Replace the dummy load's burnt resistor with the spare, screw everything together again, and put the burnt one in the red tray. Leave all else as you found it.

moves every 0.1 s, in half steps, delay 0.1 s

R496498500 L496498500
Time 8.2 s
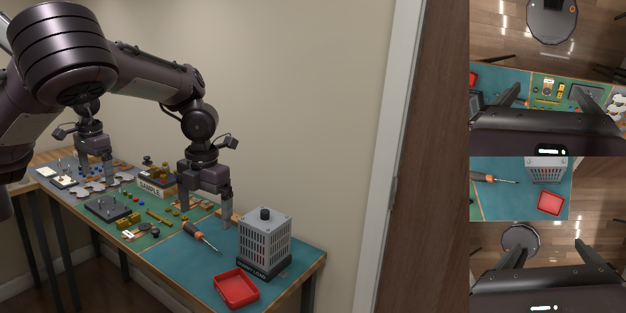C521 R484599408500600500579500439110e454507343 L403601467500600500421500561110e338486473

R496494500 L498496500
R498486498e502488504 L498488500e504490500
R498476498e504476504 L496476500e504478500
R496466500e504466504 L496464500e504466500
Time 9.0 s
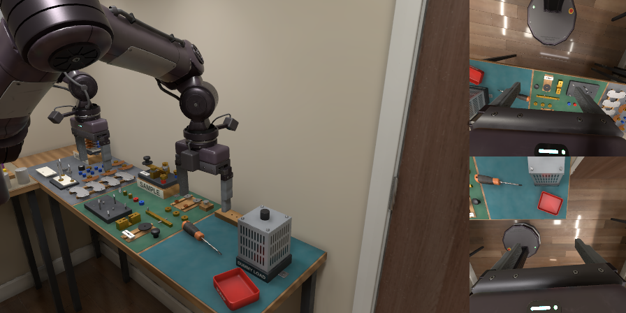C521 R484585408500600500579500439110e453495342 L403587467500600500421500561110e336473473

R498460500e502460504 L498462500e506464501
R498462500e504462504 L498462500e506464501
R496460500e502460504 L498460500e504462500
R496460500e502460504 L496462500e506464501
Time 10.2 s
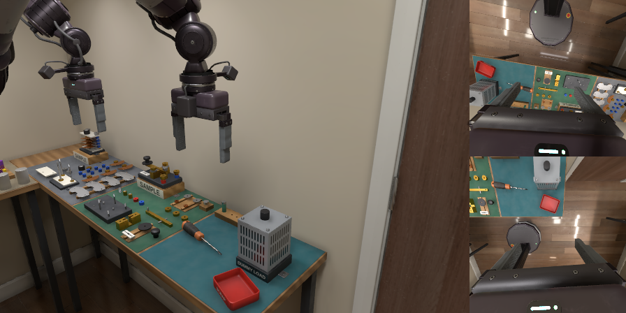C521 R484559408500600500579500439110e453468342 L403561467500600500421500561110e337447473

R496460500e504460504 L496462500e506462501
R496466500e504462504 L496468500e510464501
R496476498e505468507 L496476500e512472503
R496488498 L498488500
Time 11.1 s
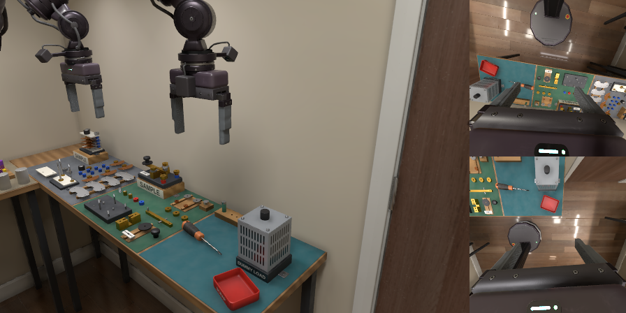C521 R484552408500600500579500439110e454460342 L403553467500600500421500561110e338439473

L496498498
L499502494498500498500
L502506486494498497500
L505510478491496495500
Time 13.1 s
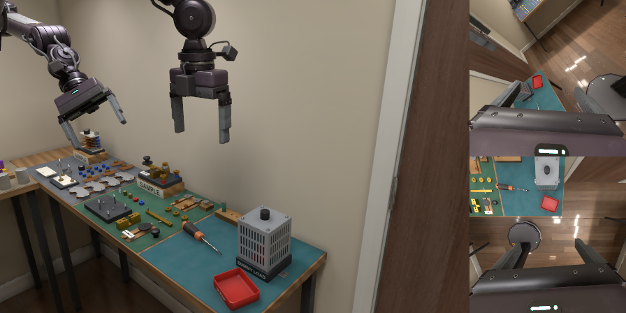C521 R484552408500600500579500439110e454459343 L424559437554568450416545469110e327497515

L509512539471452503500e451588506
L503518547473452505500e445582502
L496524552477454505500e444572495
L488532555479456508500e445564490
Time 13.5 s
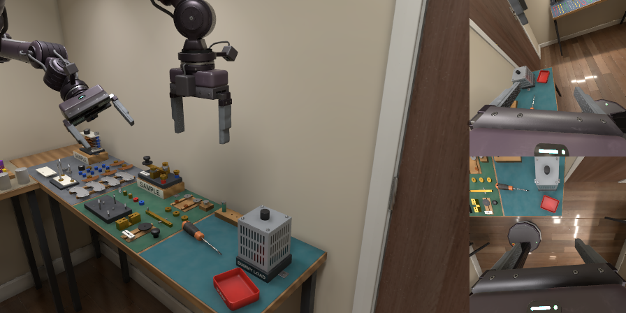C521 R484552408500600500579500439110e454460342 L426563448569561460433532433110e314515516

L481536556481456510500e445556488
L477540556485458510500e449548486
L474540551487462509500e451540484
L470538547489466509500e456534483
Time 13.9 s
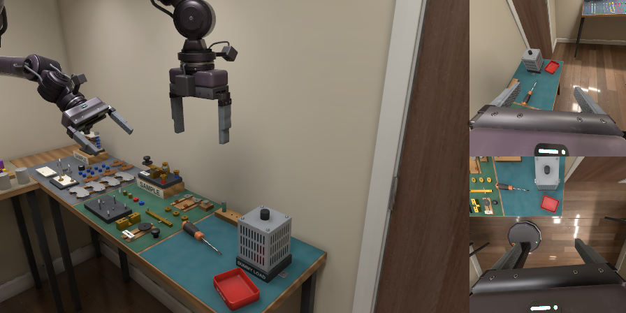C521 R484552408500600500579500439110e454460342 L421572460575562475457517411110e302526513

L469536543491470509500e462526483
L470532537493474509500e467520486
L472528529495480507500e475516487
L475522523497484508500e481512490
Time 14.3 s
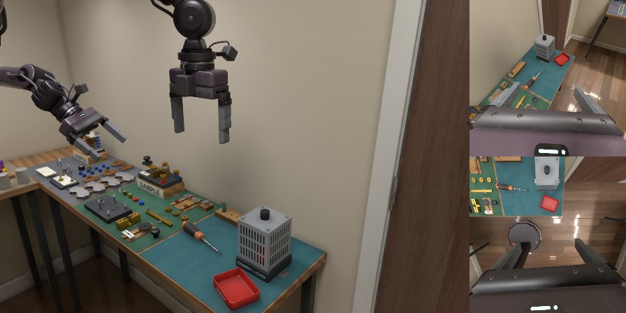C521 R484552408500600500579500439110e454460343 L415580469574566487475509404110e294531509

L482514516497488506500e487508494
L489510509498492502500
L494504503
hold
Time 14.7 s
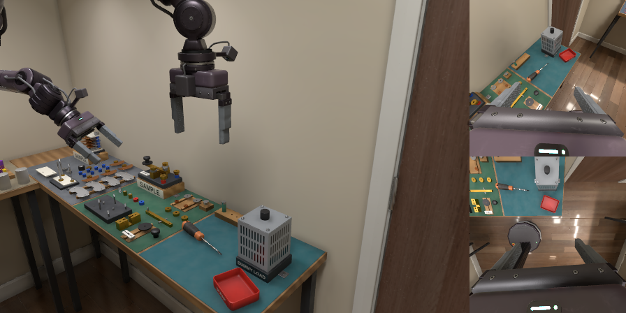C521 R484552408500600500579500439110e454460343 L413583471573568490481507402110e292532508

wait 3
L496498500
L494496497
hold
L496498500
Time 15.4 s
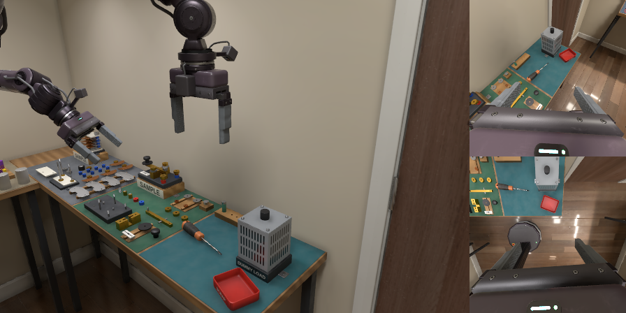C521 R484552408500600500579500439110e454460343 L413582471573568490480507402110e291532508

hold
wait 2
L500498498500498500500
L506494499496494498500
L516488498493490495500e507520493
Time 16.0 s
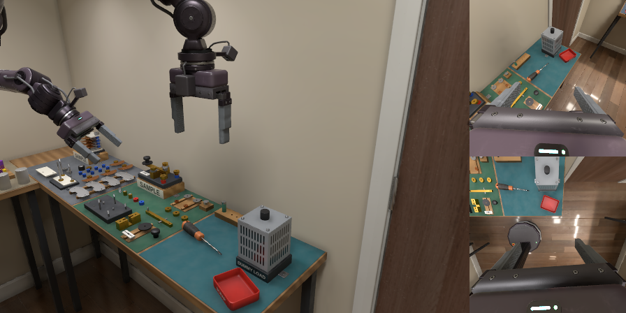C521 R484552408500600500579500439110e454460343 L414582471574567491483506402110e292532508

L525484497489484493500e510532487
L529480497485480490500e512536483
L534476502481474488500e514542480
L537474508477466487500e515550472
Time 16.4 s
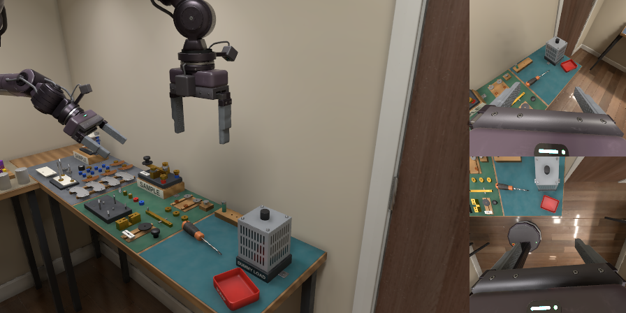C521 R484552408500600500579500439110e454460343 L421578471579561495498495400110e294540504

L537472514471460487500e514556463
L532474522467456488500e513560455
L524480535463450488500e510562447
L515488548457444489500e507564436
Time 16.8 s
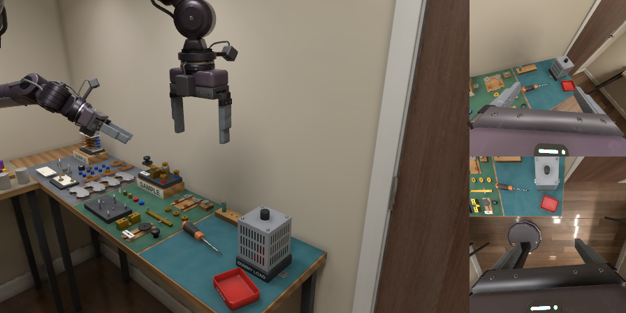C521 R484552408500600500579500439110e454460343 L429572476584554509530469410110e297553495

L499502558453438492500e505564426
L482520564450432496500e502558418
L464540570446428500500e498554411
L444560570445428502500e495548407
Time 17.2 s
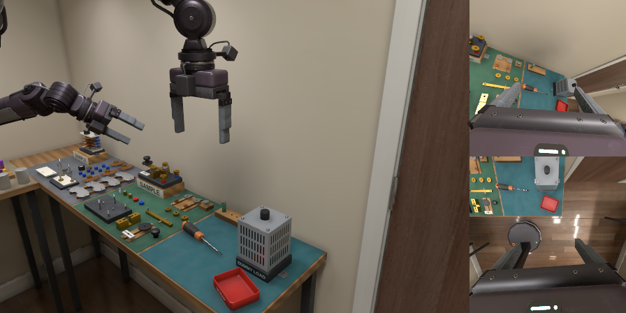C521 R484552408500600500579500439110e454460343 L426577490575559528565440454110e297567476

L422580565445426506500e491540402
L401596553444424512500e492530400
L385606535444424516500e489520402
L373612515448426518500e489510406
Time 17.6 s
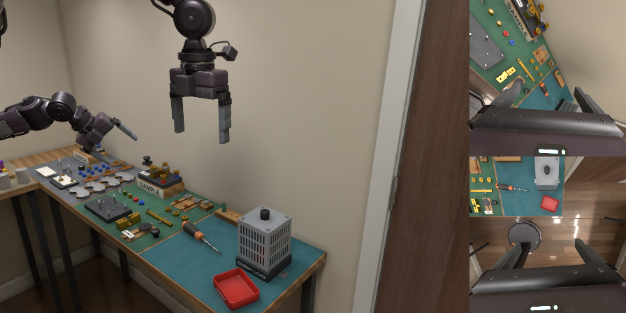C521 R484552408500600500579500439110e454460343 L405598502550579535577441525110e294574453

L366612496451430520500e488504412
L363606480453434521500e489498418
L367594466457440521500
L374580457463448522500
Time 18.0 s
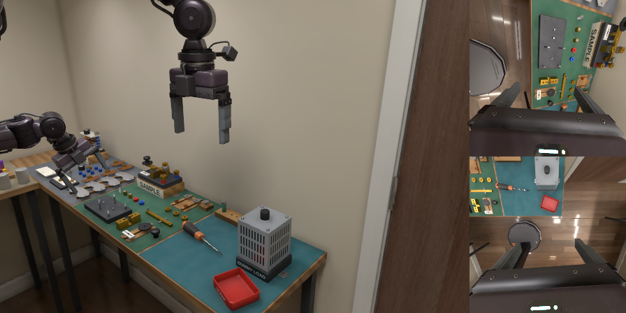C521 R484552408500600500579500439110e454460343 L375622498521596521557471577110e292573432

L389566453469454523500
L407552455474462519500
L426538461480472516500
L447524470487480511500
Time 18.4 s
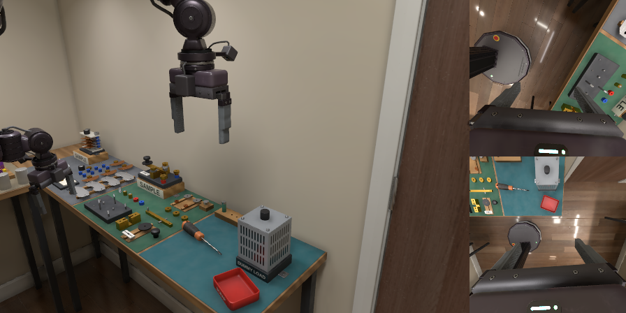C521 R484552408500600500579500439110e454460343 L354634488503600504533496594110e290570421

L468512482491488505500
hold
L496500498500500502500
hold
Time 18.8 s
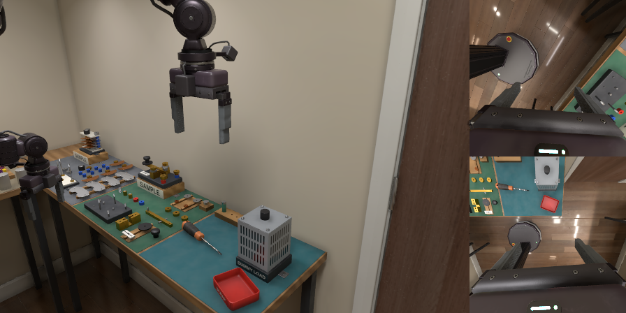C521 R484552408500600500579500439110e454460343 L350636486500600500528500596110e290570419

hold
L498498502
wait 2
L500500502
hold
